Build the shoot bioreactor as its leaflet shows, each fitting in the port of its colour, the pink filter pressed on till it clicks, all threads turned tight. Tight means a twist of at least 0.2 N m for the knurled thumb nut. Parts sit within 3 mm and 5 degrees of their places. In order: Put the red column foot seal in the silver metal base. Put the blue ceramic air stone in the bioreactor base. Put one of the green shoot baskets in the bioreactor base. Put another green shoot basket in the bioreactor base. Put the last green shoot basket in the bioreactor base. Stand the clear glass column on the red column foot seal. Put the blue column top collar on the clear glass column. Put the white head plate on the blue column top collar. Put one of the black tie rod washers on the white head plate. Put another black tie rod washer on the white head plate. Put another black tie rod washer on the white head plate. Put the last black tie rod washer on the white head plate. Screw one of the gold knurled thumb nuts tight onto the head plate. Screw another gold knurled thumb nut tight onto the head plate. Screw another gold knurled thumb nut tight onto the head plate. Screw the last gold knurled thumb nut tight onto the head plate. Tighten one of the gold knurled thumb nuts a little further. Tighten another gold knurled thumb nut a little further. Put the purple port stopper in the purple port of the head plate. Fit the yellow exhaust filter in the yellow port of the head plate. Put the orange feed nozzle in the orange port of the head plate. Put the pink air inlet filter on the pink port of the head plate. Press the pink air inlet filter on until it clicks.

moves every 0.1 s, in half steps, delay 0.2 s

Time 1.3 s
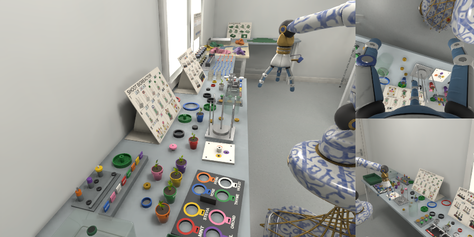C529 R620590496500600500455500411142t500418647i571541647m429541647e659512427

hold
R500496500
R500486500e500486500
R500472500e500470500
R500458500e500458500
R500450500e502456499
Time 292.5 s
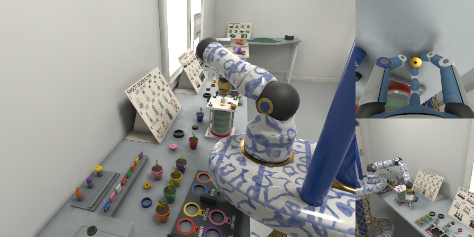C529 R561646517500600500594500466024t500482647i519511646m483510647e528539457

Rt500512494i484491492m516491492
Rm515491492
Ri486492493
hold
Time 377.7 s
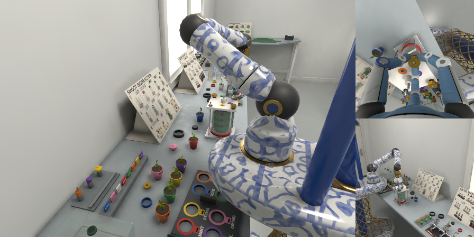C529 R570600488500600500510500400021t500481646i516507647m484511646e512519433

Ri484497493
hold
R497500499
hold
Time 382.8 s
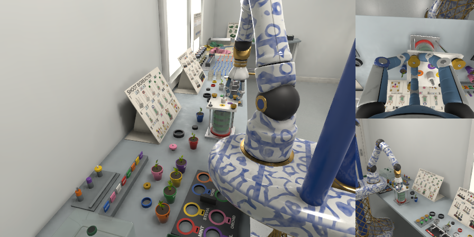C529 R569601487499600500428499431024t500479647i516509647m482510647e559487425

R499500503500620500500t500512496i486493492m514490492
R501500502500618500500t500511496i486493492m514489492
R503498501498618501500
R503498501498618501500m512488493e464510506
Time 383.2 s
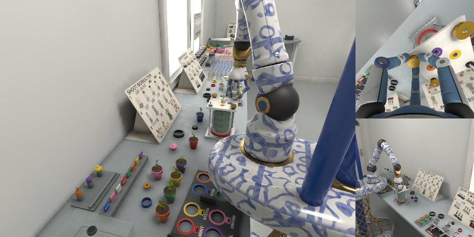C529 R569601487499600500401499515021t500480646i515507647m485512646e551489425

R503500501497618499500i486493492
R503498501499620498500
R503498501500620500500
R504498498500618500500
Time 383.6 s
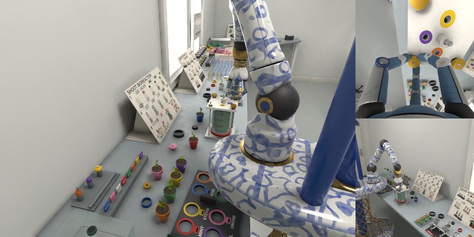C529 R569601487499600499446500584021t500481646i515507646m485513646e544491427

R504500498498618501500e457522505
R503500496498618501500
R503498496497618499500i485494492m511487493
R501500497497618499500
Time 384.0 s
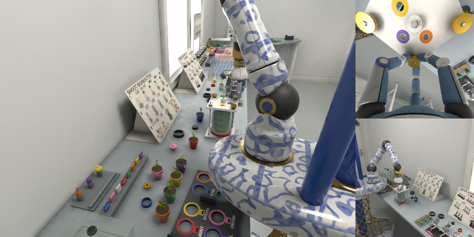C529 R569601488499600500528500596021t500481646i515507647m486513646e536495427

R501500497500620500500e454530507
R500498496500620500500
R500500496498618501500
R500500496498618501500e457538509
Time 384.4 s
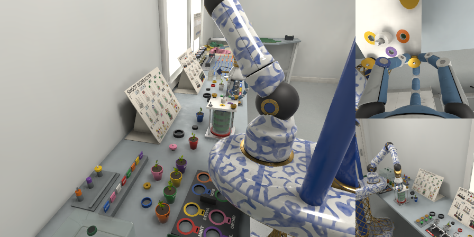C529 R569601488499600500591500542021t500481646i515508646m486513646e527501429

R498500496497618499500
R497500495497618499500
R497500495498618501500e463542507
R497500495500618500500i485495492m510487493
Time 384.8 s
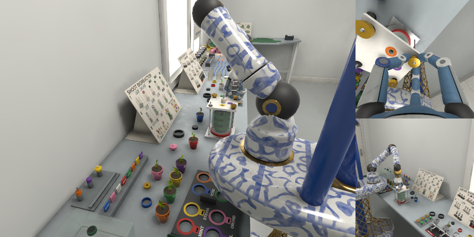C529 R570601488500600500592500460021t500481646i515508646m486512646e519509431

R496500497497618499500
R496500497498610501500e472542511
R496500497498572501500
hold
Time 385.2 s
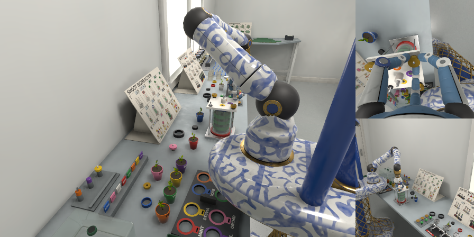C529 R570601487500600500532500405021t500480646i515508646m486512646e513517433

Rt501511494i485495493
R495500498500500500500
hold
hold
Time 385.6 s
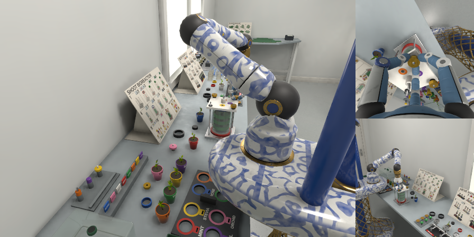C529 R570601487500600500510500401021t500480646i515508646m485511646e512519433

R500500500500500500500
hold
hold
Ri487495494
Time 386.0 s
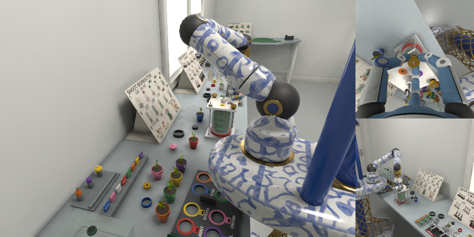C529 R570601487500600500509500400021t500480646i515508646m485511646e512519433

R500500500500500500500
hold
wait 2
Rt501511496m511490494
Rt500505498i494498497m505494497
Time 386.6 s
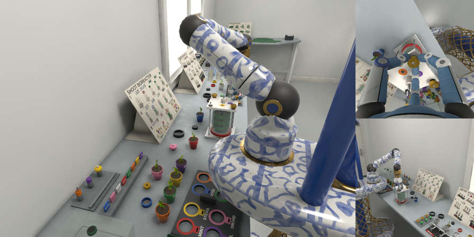C529 R570601487500600500509500400021t500480646i514508646m485511646e512519433

Rt500499500i501500500m500499500
Rm499500500
Rt500498500i501501500m499501500
Rt500498500i501501500m498501500
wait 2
Rt500501500i501501500
R497500499500468500500t500501500i503503500m498500500
R496500500500424500500m498499500
R496500500501392502500t500499500i503502500
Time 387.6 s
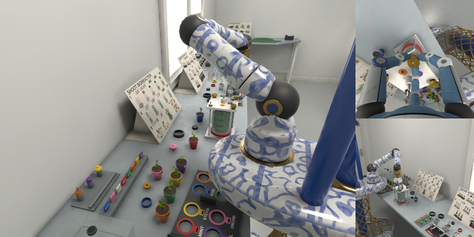C529 R570601487500600500511500401027t500477646i517509646m482513647e512518433

R497498499501382502500e529460491
R500498500500382500500
R500498500502382499500
R501498502502382499500
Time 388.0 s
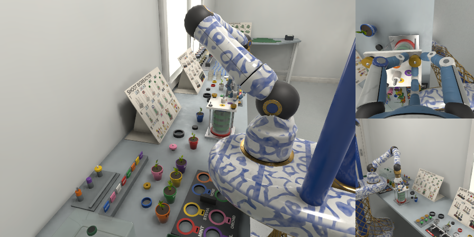C529 R569601487499600500569501428031t500477646i520511647m480512647e517512432

R502498499502382499500e538462491
R500500500500382500500
R500500500500382500500
R500498500501382502500e541468491
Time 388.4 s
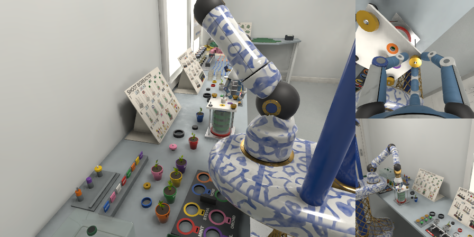C529 R569601487500600500600500504031t500476646i520512647m480512647e524504430

R500498500501382502500
R500500500502384499500
R500500500502384499500
R500498500500382500500
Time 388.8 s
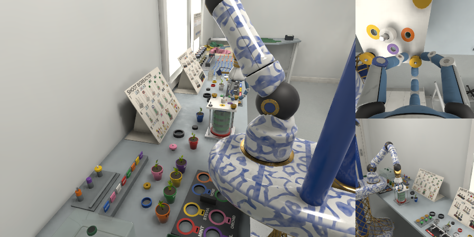C529 R569601487499600500554501584031t500476646i520512647m480512647e535495428

R500498500500382500500
R500500500501382502500e534484495
R499500498501382502500
R500500500500382500500
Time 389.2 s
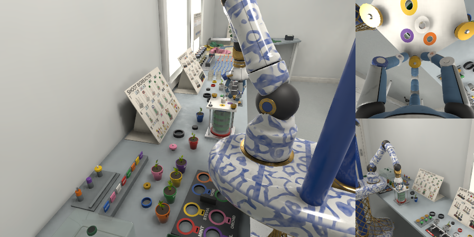C529 R569601487500600500473500596031t500476646i520512647m480512647e543491427

R500498500502382499500
R502500499502384499500
R501500497502384499500
R500500500500382500500
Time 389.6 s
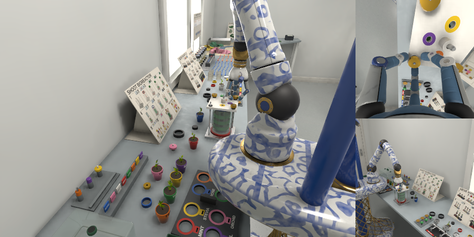C529 R569601487500600500410500543031t500476646i520512647m480512647e551489426

R500498500500382500500t500499501m501499500
R500500500500382500500t500504501i496498500m505497500e521496497
R499500498501384502500
R500500500501440502500t500506500i496498500m505497500
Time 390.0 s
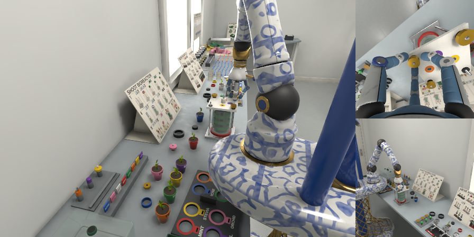C529 R569601487500600500408500461031t500476647i520512647m480512647e556488425

R500500500500532500500t500501499i496498500m501500499
R497500499500596500500i496498500
R500500500500616500500i495497500m500499499
R503500501498618501500t500503499i499499499m502498499e468506504
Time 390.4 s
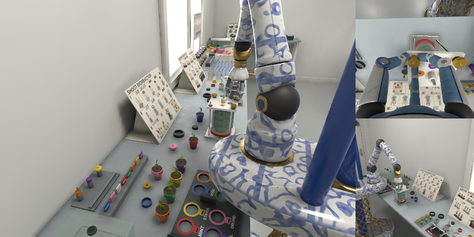C529 R569601487500600500416499446024t500478647i516509647m483511647e556488425

R501500502497618499500t500507498i493497497m507494497
R499500503497618499500t500510496i488494493m513490494
R501500502500620500500t500511495i485493492m514489492
R503500501500620500500
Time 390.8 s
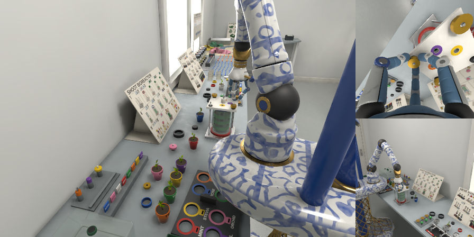C529 R569601487500600500404500528022t500480646i515508647m484512647e550489426

R502498499499618498500
R502498499497618499500e459516504
R502498499498618501500m512488493
R502500499498618501500
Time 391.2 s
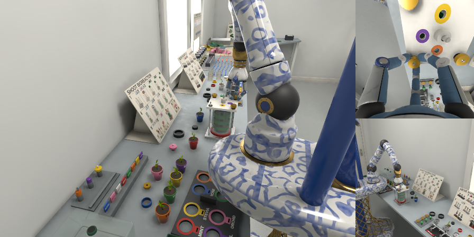C529 R569601487500600500458500591021t500481646i515507646m485513646e543491427

R503500496500618500500e457522505
R503500496499618498500
R503500496497618499500
R502500495498618501500
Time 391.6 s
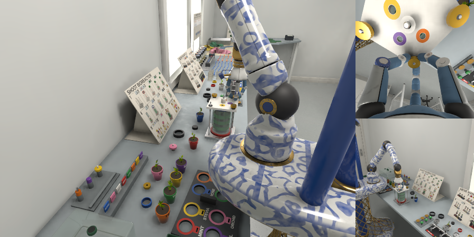C529 R569601488499600500530500595021t500481646i515507647m485513646e537495428

R500500496498618501500i485495493m511487493e455532506
R499500494498618501500
R499500494498618501500
R499500494498618501500e457540509
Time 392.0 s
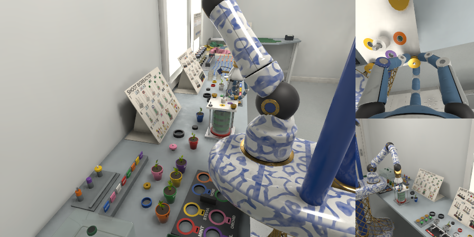C529 R569601488500600500595500531021t500481646i516507647m486513646e526502429

R497500495498618501500i484494492
R497500495497618499500
R497500495498618501500
R495500496498618501500e466544509
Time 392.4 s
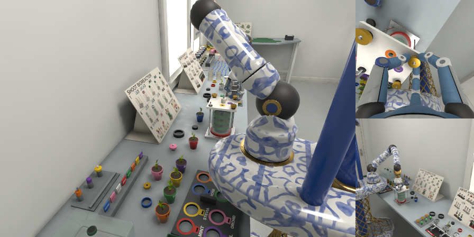C529 R570601488500600500586500449021t500481646i516508647m486513646e518510431

R495500496498618501500
R495502496498590501500
R496502497498544501500i484495492m509487494
hold
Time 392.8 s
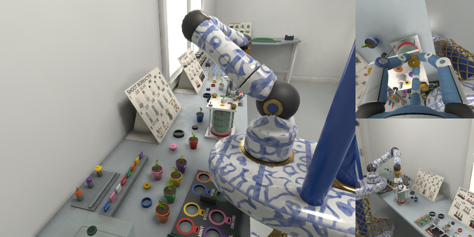C529 R570601487500600500520500402021t500480646i516507647m486512646e512518433

R495500498
R500500500500500500500
hold
hold
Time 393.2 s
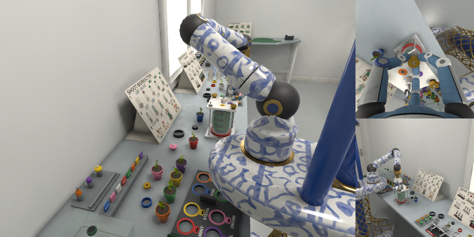C529 R570601487500600500510500400021t500480646i515507646m486512646e512519433

hold
R497500499
R500500500500500500500
hold
Rt501511495i486495493m511487492
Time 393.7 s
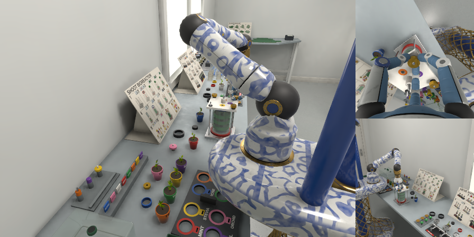C529 R570601487500600500509500400021t500480646i515507646m485512647e512519433

hold
Rt501507497i491496496m508492495
Rt500502499i498499499m502498499
Rt500499500i501500500m499500500
Rt500499500i501501500m499500500
Rt500498500i501502500m498500500
Rt500497500i501502500m498501500
Rt500494500i506505500m494502500
Rt500496500
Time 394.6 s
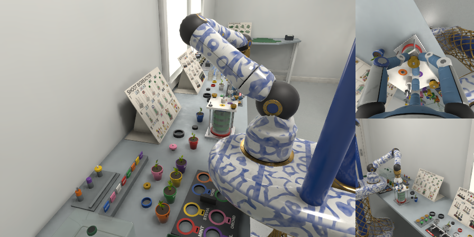C529 R570601487500600500509500400025t500478646i517508647m483513647e512519433

Rt500498500m496500500
hold
hold
hold
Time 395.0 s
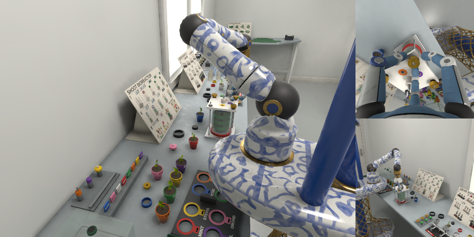C529 R570601487500600500509500400037t500473646i522513647m477514647e512519433

R497470499498498501500
R490442494498494501500t500498500i503502500m498501500
R470428473500482500500
R446434452500466500500i502501500m498501500e477458419
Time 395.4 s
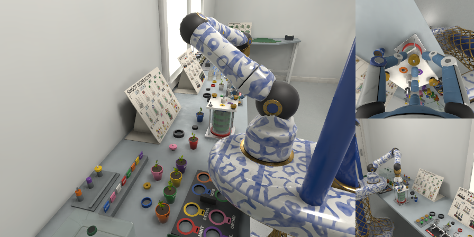C529 R569595487500600500511500401038t500473646i523513647m477514647e513516431

R426458431500450500500e467462397
R415484419500442500500e467470384
R407500412498438501500e472476374
R406506410498438501500e481482374
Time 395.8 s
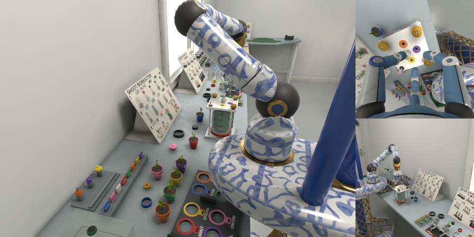C529 R555586474500600501541501409042t500471646i525514647m475515647e507508411

R407514412498436501500
R408520414498436501500
R409526413500438500500
R410530414500440500500
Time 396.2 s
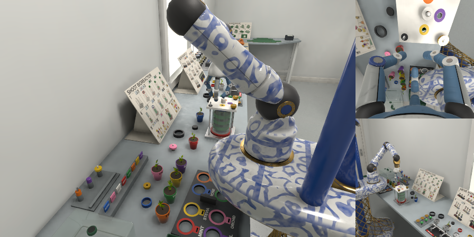C529 R536589456499600500577501436042t500471646i525514647m475515647e504505385

R409534413498440501500
R410534414498440501500
R410534414498440501500e523510417
R412536413498440501500
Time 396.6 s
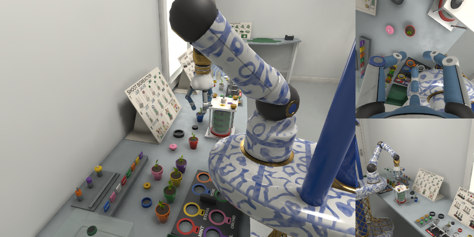C529 R518596439500600500597500474042t500471646i525514647m475515647e508506362

R410536414498440501500
R410534414499440503500
R410534414499440503500
R410536414499440503500e517514461
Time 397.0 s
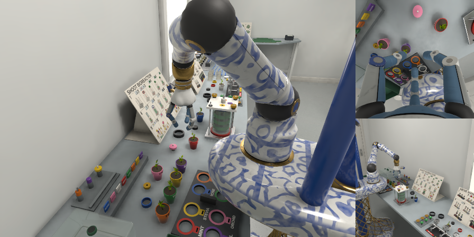C529 R500603421500600500598500517042t500471646i525514647m475515647e513508348

R410536414498440501500e509518466
R410536414498440501500e504520473
R413538415496440502500e499522478
R418546420497444504500
